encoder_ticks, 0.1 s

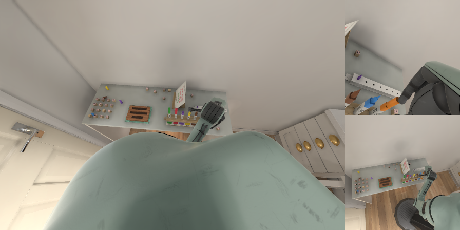R joints 70 6 142 -2 -105 -13, 232 -410 177, -10 -15 -98, 48 -87 9, 12, tips 19 34 148, 21 78 150, 8 52 86, -13 49 78. Torso joints 664. Base. Head -33 62. Camera 84 -34 776, 39 -26 -88, -54 -84 0
2847,2112,3660,2031,859,1906,12,19,34,148,21,78,150,8,52,86,-13,49,78,664,0,0,2048,1673,2754

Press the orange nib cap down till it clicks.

2845,2098,3650,2029,881,1907,11,19,34,148,20,77,150,8,52,89,-13,49,79,664,0,0,2048,1673,2754
